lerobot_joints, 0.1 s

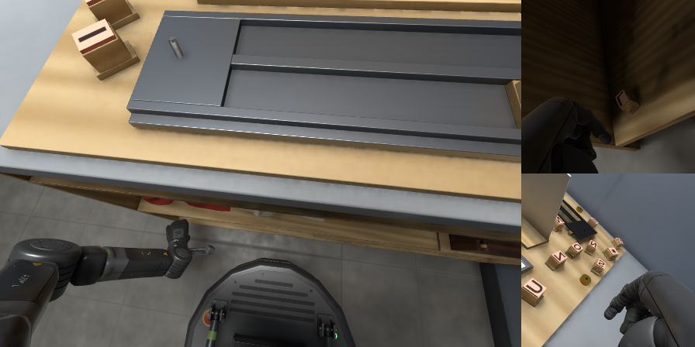R joints 119 76 -14 112 100 -116 26, 407 -383 975, 19 5 -98, 96 20 20, 25, tips 15 19 125, 15 74 125, 6 43 74, -10 40 66, -22 39 60. L joints 47 43 -105 75 -21 -63 124, 323 370 147, -7 31 -95, -96 -28 -1, 29, tips 15 -16 125, 15 -77 126, 6 -44 74, -10 -41 66, -21 -39 60. Torso joints 20. Base. Head 7 42. Camera 304 9 1008, 32 9 -94, 11 -99 -6
{"right_j1.pos": 118.8, "right_j2.pos": 76.1, "right_j3.pos": -14.3, "right_j4.pos": 112.4, "right_j5.pos": 100.3, "right_j6.pos": -115.6, "right_j7.pos": 26.2, "right_grip.pos": 26, "right_thumb_x.pos": 14.8, "right_thumb_y.pos": 18.8, "right_thumb_z.pos": 124.6, "right_index_x.pos": 15.2, "right_index_y.pos": 74.3, "right_index_z.pos": 125.3, "right_middle_x.pos": 6.4, "right_middle_y.pos": 43.3, "right_middle_z.pos": 73.7, "right_ring_x.pos": -10.1, "right_ring_y.pos": 40.1, "right_ring_z.pos": 65.9, "right_little_x.pos": -21.6, "right_little_y.pos": 39.2, "right_little_z.pos": 59.7, "left_j1.pos": 47.3, "left_j2.pos": 42.9, "left_j3.pos": -105.3, "left_j4.pos": 75.1, "left_j5.pos": -21.0, "left_j6.pos": -63.4, "left_j7.pos": 124.0, "left_grip.pos": 30, "left_thumb_x.pos": 15.3, "left_thumb_y.pos": -16.5, "left_thumb_z.pos": 124.7, "left_index_x.pos": 15.1, "left_index_y.pos": -76.7, "left_index_z.pos": 125.5, "left_middle_x.pos": 6.1, "left_middle_y.pos": -43.7, "left_middle_z.pos": 74.3, "left_ring_x.pos": -9.8, "left_ring_y.pos": -40.5, "left_ring_z.pos": 65.9, "left_little_x.pos": -21.2, "left_little_y.pos": -39.3, "left_little_z.pos": 59.8, "t1.pos": 20.3, "forward.pos": 0.0, "left.pos": 0.0, "turn_left.pos": 0.0, "pan.pos": 6.9, "tilt.pos": 42.3}

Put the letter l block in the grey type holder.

{"right_j1.pos": 118.8, "right_j2.pos": 76.2, "right_j3.pos": -14.3, "right_j4.pos": 112.4, "right_j5.pos": 100.3, "right_j6.pos": -115.6, "right_j7.pos": 26.2, "right_grip.pos": 26, "right_thumb_x.pos": 15.0, "right_thumb_y.pos": 19.2, "right_thumb_z.pos": 124.6, "right_index_x.pos": 15.1, "right_index_y.pos": 73.6, "right_index_z.pos": 125.5, "right_middle_x.pos": 6.4, "right_middle_y.pos": 43.3, "right_middle_z.pos": 73.8, "right_ring_x.pos": -10.2, "right_ring_y.pos": 40.8, "right_ring_z.pos": 65.1, "right_little_x.pos": -21.4, "right_little_y.pos": 39.0, "right_little_z.pos": 59.2, "left_j1.pos": 47.2, "left_j2.pos": 40.5, "left_j3.pos": -104.6, "left_j4.pos": 72.5, "left_j5.pos": -21.0, "left_j6.pos": -64.9, "left_j7.pos": 123.3, "left_grip.pos": 30, "left_thumb_x.pos": 15.3, "left_thumb_y.pos": -16.7, "left_thumb_z.pos": 124.5, "left_index_x.pos": 15.2, "left_index_y.pos": -76.0, "left_index_z.pos": 125.5, "left_middle_x.pos": 6.0, "left_middle_y.pos": -44.0, "left_middle_z.pos": 74.1, "left_ring_x.pos": -10.0, "left_ring_y.pos": -40.1, "left_ring_z.pos": 65.4, "left_little_x.pos": -20.9, "left_little_y.pos": -38.9, "left_little_z.pos": 59.6, "t1.pos": 20.3, "forward.pos": 0.0, "left.pos": 0.0, "turn_left.pos": 0.0, "pan.pos": 6.9, "tilt.pos": 42.3}
